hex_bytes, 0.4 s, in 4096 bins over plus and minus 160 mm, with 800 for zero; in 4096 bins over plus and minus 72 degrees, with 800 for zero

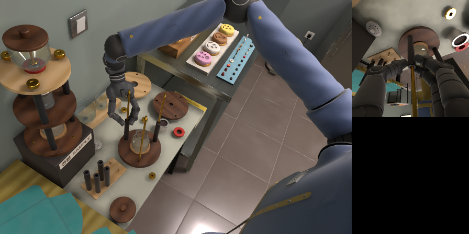R -44 916 690, 26 88 -40, 90 -6 44, 11, tips 0 -18 177, 15 17 177, -15 16 179. Camera 1816, 14 77 62, 98 -18 0

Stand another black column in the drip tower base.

800800800800800800D2280079A7F680085780C8008657FF
